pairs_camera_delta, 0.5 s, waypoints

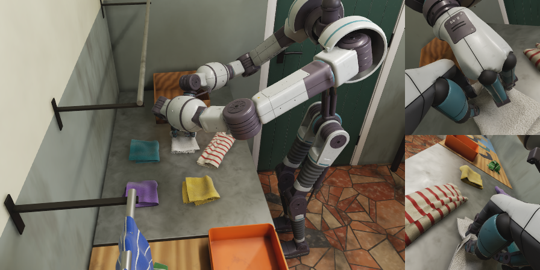R -55 -10 1760, 0 80 60, -12 59 -80, 5, tips 21 39 153, 31 63 155, 6 65 154. L -136 -16 1766, 2 78 62, -11 62 -78, 5, tips 21 -42 154, 29 -67 155, 5 -67 154. Base. Camera 1913, -1 -80 -60

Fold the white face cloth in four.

R: position x=+0 y=-32 z=-24 rotation rx=-0.5 ry=-1.1 rz=-1.2 grip=-4 thumb thumb_x=+3 thumb_y=+28 thumb_z=-9 index index_x=-2 index_y=-18 index_z=-7 middle middle_x=+1 middle_y=-9 middle_z=-4 | L: position x=+0 y=-32 z=-24 rotation rx=-0.1 ry=-0.1 rz=-0.2 grip=-5 thumb thumb_x=+3 thumb_y=-27 thumb_z=-9 index index_x=+0 index_y=+17 index_z=-6 middle middle_x=+1 middle_y=+8 middle_z=-3 | base forward=+0 left=+0 turn_left=+0.0
